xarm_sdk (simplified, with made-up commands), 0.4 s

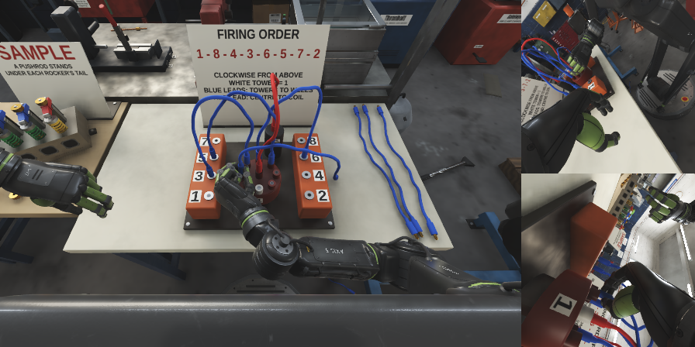R 377 52 995, 97 -16 -18, 17 99 3, 8, tips 12 35 123, 22 58 125, 6 58 125, -10 43 56, -22 42 51. L 274 370 994, 0 -1 -100, -1 100 -1, 41, tips 15 -19 124, 23 -74 125, 7 -75 125, -10 -41 66, -21 -40 59. Base. Head 0 57. Camera 88 4 1429, 54 0 -84, 0 -100 0
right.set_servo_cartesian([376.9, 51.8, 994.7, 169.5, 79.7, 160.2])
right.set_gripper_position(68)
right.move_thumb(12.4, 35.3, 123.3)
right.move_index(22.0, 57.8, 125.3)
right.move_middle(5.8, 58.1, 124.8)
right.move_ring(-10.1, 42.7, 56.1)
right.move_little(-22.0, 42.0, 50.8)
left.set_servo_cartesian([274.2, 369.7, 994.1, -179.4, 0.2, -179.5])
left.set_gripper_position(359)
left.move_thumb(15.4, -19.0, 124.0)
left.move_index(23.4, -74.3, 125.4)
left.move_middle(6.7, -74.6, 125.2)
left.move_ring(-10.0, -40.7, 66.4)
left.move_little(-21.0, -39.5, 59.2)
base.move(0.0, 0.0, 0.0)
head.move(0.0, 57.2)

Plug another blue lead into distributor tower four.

right.set_servo_cartesian([377.4, 43.7, 973.5, 179.0, 78.2, 169.0])
right.set_gripper_position(0)
right.move_thumb(22.1, 79.0, 96.4)
right.move_index(19.0, 33.3, 113.2)
right.move_middle(4.8, 36.5, 111.9)
right.move_ring(-10.2, 42.9, 55.9)
right.move_little(-21.4, 41.6, 51.1)
left.set_servo_cartesian([274.9, 369.6, 994.1, -179.5, 0.1, -179.5])
left.set_gripper_position(357)
left.move_thumb(15.2, -18.8, 124.0)
left.move_index(23.5, -74.8, 125.2)
left.move_middle(6.7, -75.1, 125.4)
left.move_ring(-10.0, -40.6, 65.8)
left.move_little(-21.5, -39.6, 58.6)
base.move(0.0, -0.1, 0.0)
